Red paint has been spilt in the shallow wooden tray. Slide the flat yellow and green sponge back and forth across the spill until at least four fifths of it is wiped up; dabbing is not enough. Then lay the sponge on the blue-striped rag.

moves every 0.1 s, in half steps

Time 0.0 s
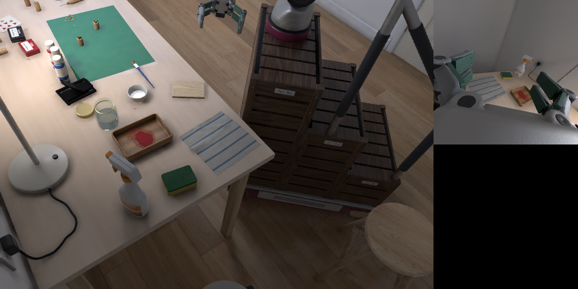C553 R517655483498512401400492501112

R503498499
R500504480506500501500
R493514449520500500500
R489524419530502500500
R488528401536504498500
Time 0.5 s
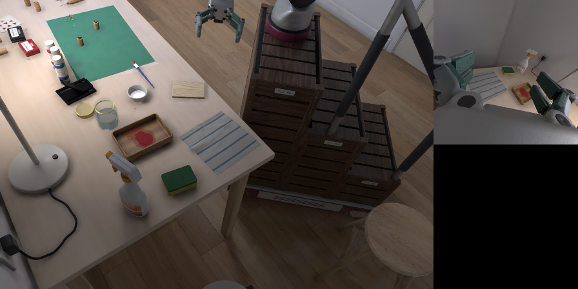C553 R515659472498525403400493500112

R486532396535510495500
R485532393535514495500
R484534395534518493500
R484532395532520492500
R482534394528524490500
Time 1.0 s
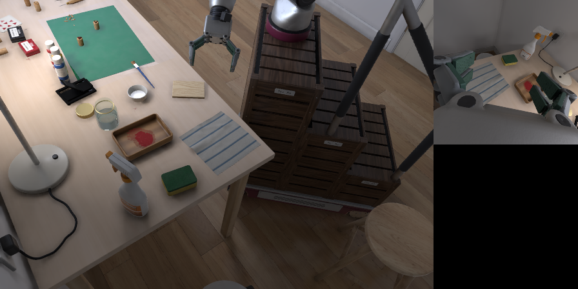C553 R511668445489551415401498511112

R482534394525528491500
R483536397524530491500
R485534402523532492500
R484534406521534492500
R485534409518536493500
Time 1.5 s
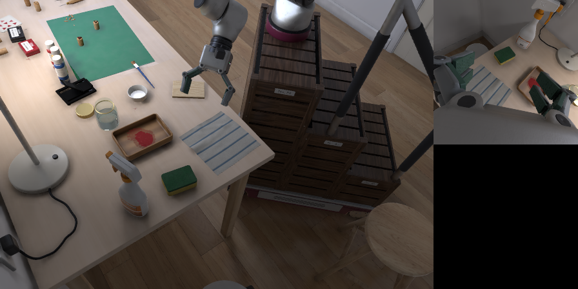C553 R506678420474568431407501537112

R483534412514538493500
R486536416514538493500
R484536421512538492500
R485534424509538493500
R483534428507538494500
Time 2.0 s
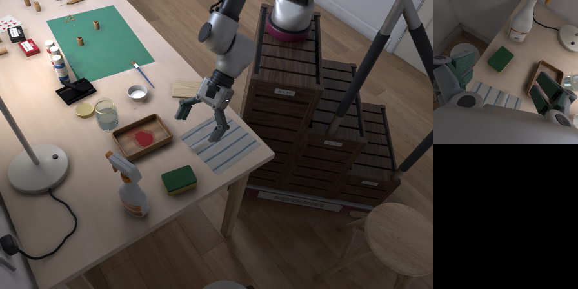C553 R502688400459576450423501564112

R482536429506538496500
R482542436507540494500
R484544441505540493500
R487544455504536495500
R489542469503530497500
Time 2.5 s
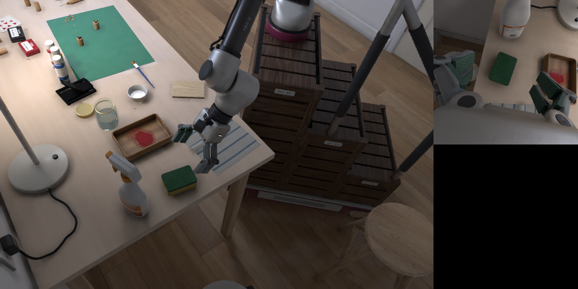C553 R498700386450581469448500585112

R492532483503522497500
R495518491501514498500
R499506497
hold
hold
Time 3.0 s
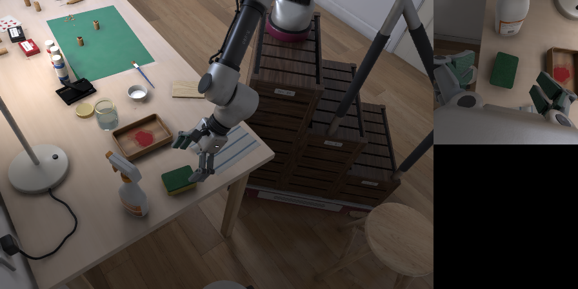C553 R497704384449582474455500589112

hold
hold
hold
R501494503
R503492503
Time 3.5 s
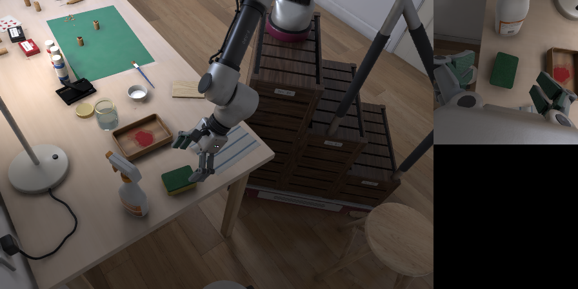C553 R497703384449582474455500589112

hold
hold
hold
R493510501500500500488
R487524501500500500483
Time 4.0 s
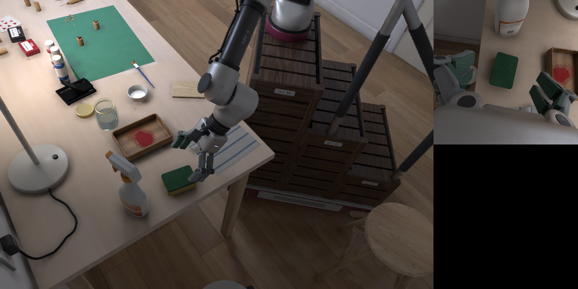C553 R496705384449582474455500589112

R481540498
R483542493500500500479
R483544493
R485536494499500502480
R489526495
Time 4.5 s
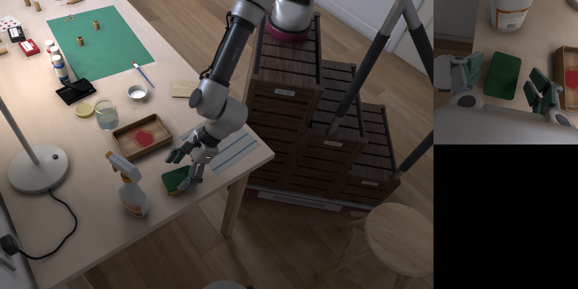C553 R491716383449582474455500589090

R493518497
hold
hold
hold
R502498501500500500460
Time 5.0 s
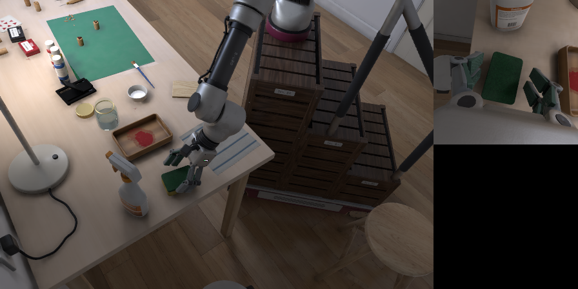C553 R491718382448582474455500589090

R502498501500500500460
R502498501500500500460
hold
hold
R501496503500500500468
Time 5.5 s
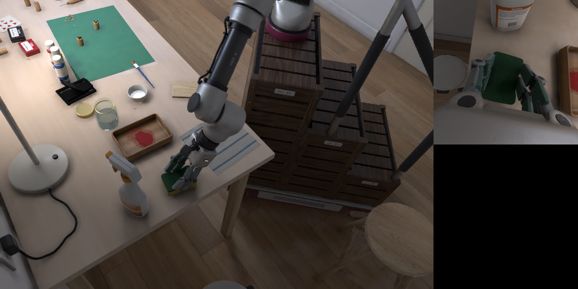C553 R491718382449582474455500589051

hold
hold
R502498501
hold
hold
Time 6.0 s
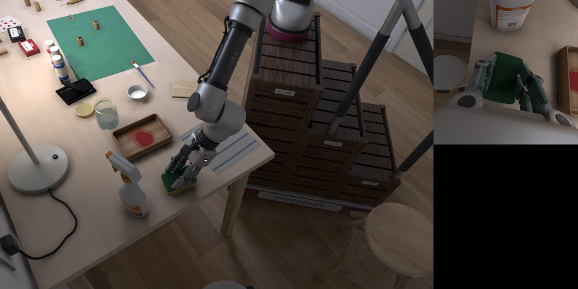C553 R491718382449582474455500589046

hold
R500476504
R495452511
R481430535
R463430562
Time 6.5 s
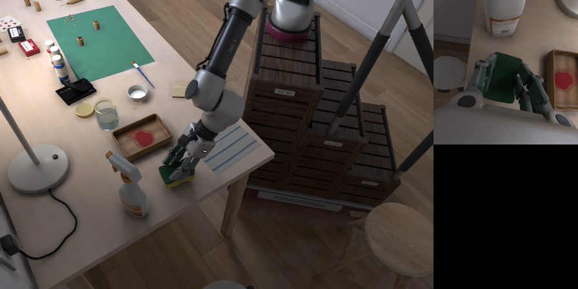C553 R489710385449582474455500589046

R449442585
R442460595
R440476600
R437486601
R437496601
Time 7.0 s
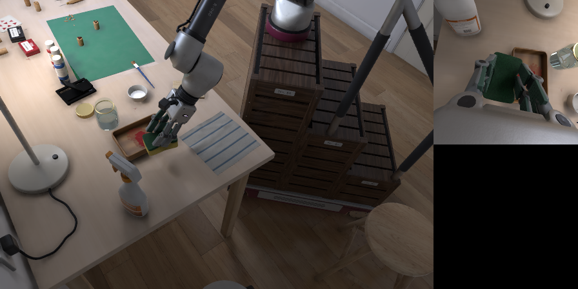C553 R473702410449582474455500589046

R438500600
R446508590
R454512576
R469518552
R483516530
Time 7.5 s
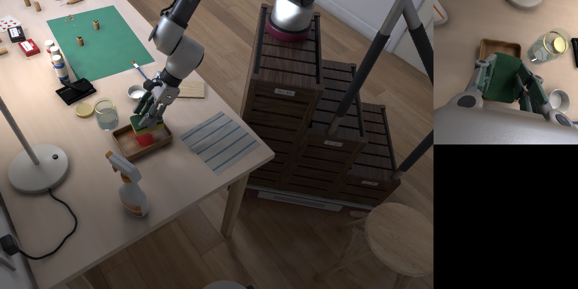C553 R461705428449582474455501589046

R495510513
hold
hold
hold
hold
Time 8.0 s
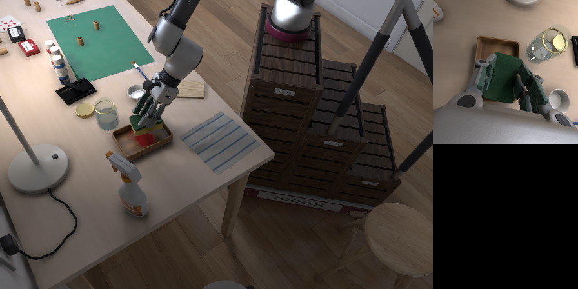C553 R461706429449582474455500589046

hold
hold
R503496499
hold
hold
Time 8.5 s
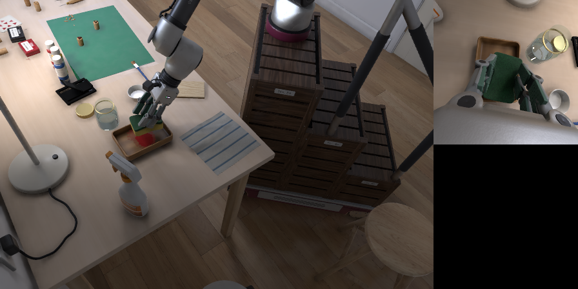C553 R461706429449582474455500589046

hold
R503508503
R502522505
R503532503
R502532501
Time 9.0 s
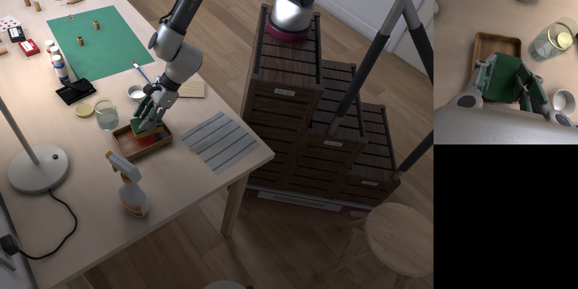C553 R461711429449582474455500589046

R494524493
R481516488
R465508476
R457502469
R461498470
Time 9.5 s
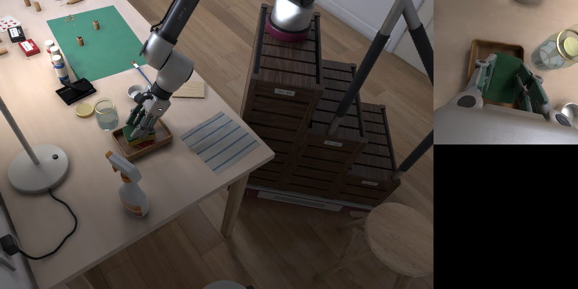C553 R454715423449582475455500590046

R471494481499498502500
R493494497
R517496512
R538496527
R546496535
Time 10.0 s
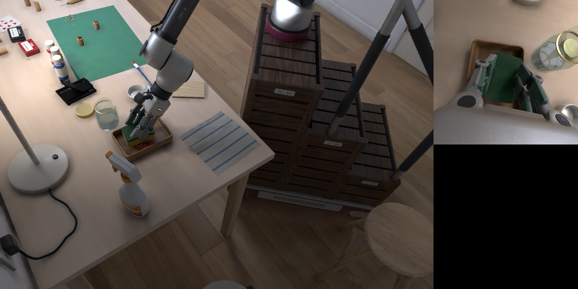C553 R454715424449582474455500589046

R543496531
R534498523
R521498513
hold
hold
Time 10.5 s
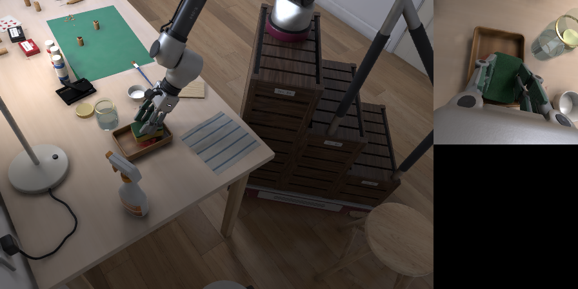C553 R461715429449582474455500589046

hold
hold
hold
R503498503
hold
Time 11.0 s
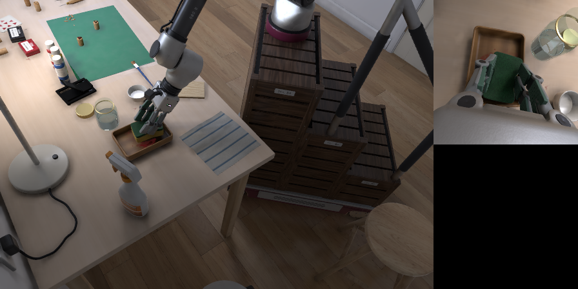C553 R461715429449582474455500589046

hold
hold
hold
R501496503
hold
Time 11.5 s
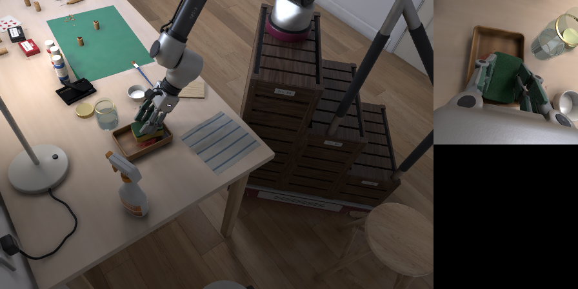C553 R461715429449582474455500589046

hold
hold
hold
hold
R502496501
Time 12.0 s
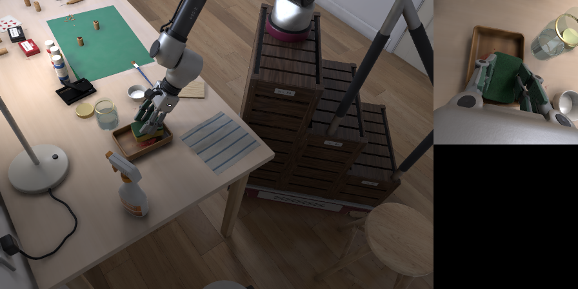C553 R461715429449582474455500589046

R492496492
R481496483
R469496470
R464496461
R471496457
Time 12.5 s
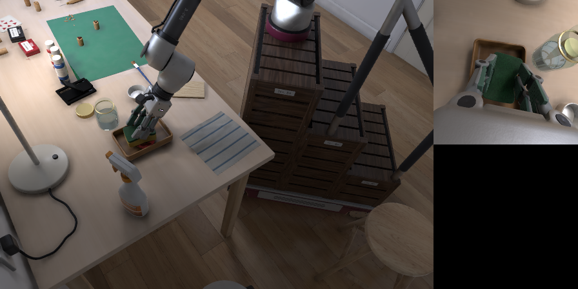C553 R455715423449582475455500589046

R483496462
R508494477
R531496494
R549496512
R556496522
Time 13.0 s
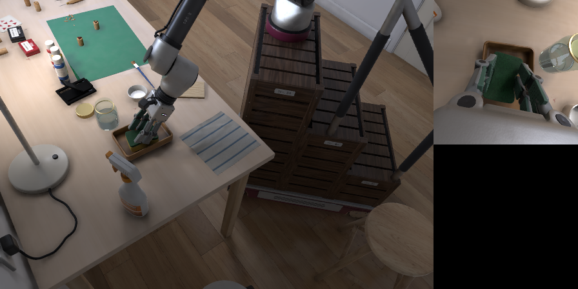C553 R459715420449582474455500589046

R549496523
R535498519
R510498507
R489498491
R467498475
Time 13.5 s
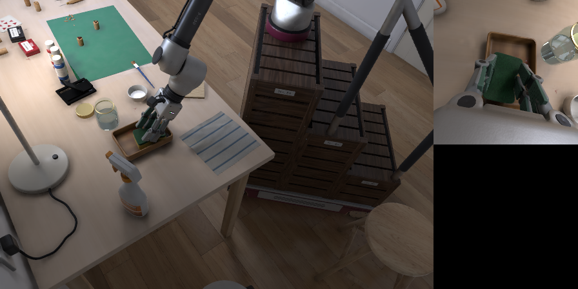C553 R463715421449582474455500589046

R457496469
R460496472
R471496481
R493494495
R517496512
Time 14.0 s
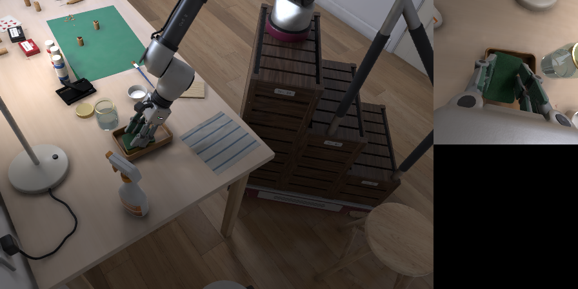C553 R456715416449582474455500589046

R537496526
R546498535
R538496534
R521496526
R509496515
